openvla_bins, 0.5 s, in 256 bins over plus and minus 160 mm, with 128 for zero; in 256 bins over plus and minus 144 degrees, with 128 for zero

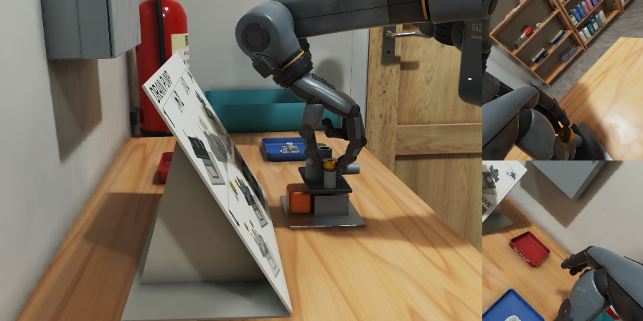R 90 -240 1272, 2 96 27, -98 7 -18, 96, tips 17 -13 122, 29 106 123, 6 107 125, -18 107 121. L 139 -2 875, 2 95 30, -99 -2 11, 23, tips 17 -25 123, 25 -65 124, 6 -65 124, -13 -41 66. Camera 341, -2 -96 -27

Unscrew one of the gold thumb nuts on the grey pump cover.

128 128 128 128 128 128 255 128 128 128 128 128 128 128 128 128 128 128 128 129 128 128 128 124 127 8 129 114 124 127 134 126 128 134 125 128 128 126
